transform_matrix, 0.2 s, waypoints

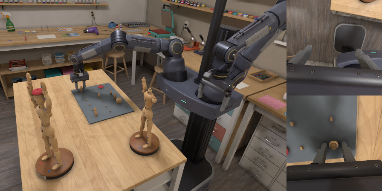R 554 -515 23, 0 0 -100, 99 -11 0, 36. L 240 254 266, 0 0 -100, 0 -100 0, 110. Base. Camera 919 642 707, -53 -67 -52, -81 58 7
right matrix: 0.106 0.994 0.001 0.554 0.994 -0.106 -0.002 -0.515 -0.002 0.001 -1.000 0.023; gripper: 0.036
left matrix: 1.000 0.000 -0.002 0.240 0.000 -1.000 0.000 0.254 -0.002 0.000 -1.000 0.266; gripper: 0.110
base: 0.000 0.000 0.000

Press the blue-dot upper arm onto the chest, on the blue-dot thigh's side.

right matrix: 0.106 0.994 0.001 0.555 0.994 -0.106 -0.002 -0.516 -0.002 0.001 -1.000 0.024; gripper: 0.000
left matrix: 1.000 0.000 -0.002 0.240 0.000 -1.000 -0.002 0.255 -0.002 0.002 -1.000 0.266
